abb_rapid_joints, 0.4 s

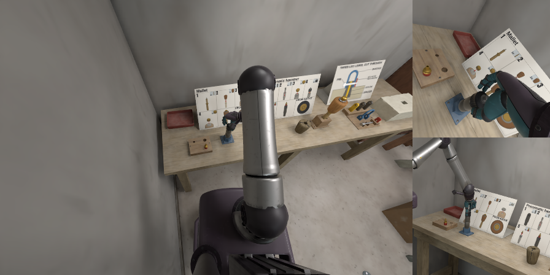R joints -3 60 -17 93 -83 -38 50, 599 14 157, 1 0 -100, 75 66 1, 48, tips 15 15 125, 23 78 126, 6 78 125, -10 40 66, -22 39 60. Torso joints 854. Camera 12 154 946, 54 0 -84, 1 -100 0
MoveAbsJ [-3.4,60.0,-16.5,93.3,-83.3,-38.2,50.2], vmax, fine, tool0;
g_MoveTo 48.2;
Set_thumb [15.4,14.5,124.8];
Set_index [23.5,77.7,125.6];
Set_middle [6.3,77.8,125.0];
Set_ring [-9.6,39.9,65.7];
Set_little [-21.6,38.6,60.0];
Set_torso [854.3];

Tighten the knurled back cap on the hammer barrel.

MoveAbsJ [-1.4,71.3,-20.8,65.9,-121.5,-73.1,39.1], vmax, fine, tool0;
g_MoveTo 46.0;
Set_thumb [14.4,16.6,123.8];
Set_index [23.5,77.5,125.6];
Set_middle [6.3,77.6,124.9];
Set_ring [-9.6,39.8,65.7];
Set_little [-21.4,38.6,60.0];
